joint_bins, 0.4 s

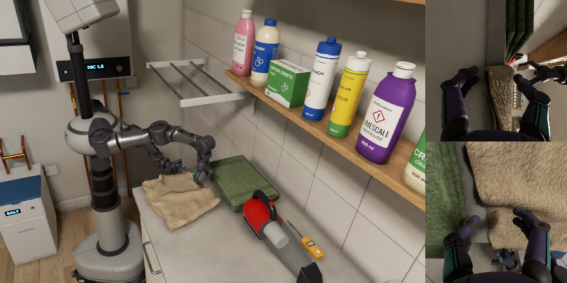R joints 104 12 -88 52 76 -95 108, 360 -445 67, -1 0 -100, -99 -13 1, 43, tips 0 -28 96, 8 27 97, -8 27 97. L joints 56 -22 91 54 -45 21 98, 350 -284 -13, 53 -85 -5, -5 -9 100, 45, tips 0 29 96, 8 -28 97, -8 -28 97. Torso joints 276. Camera -66 -1328 843, 40 76 -51, 90 -43 6

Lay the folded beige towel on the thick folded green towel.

128 128 128 128 128 128 128 135 128 128 128 128 128 128 128 128 128 132 127 125 132 139 132 122 101 128 123 128 128 134 128 128 133 128 128
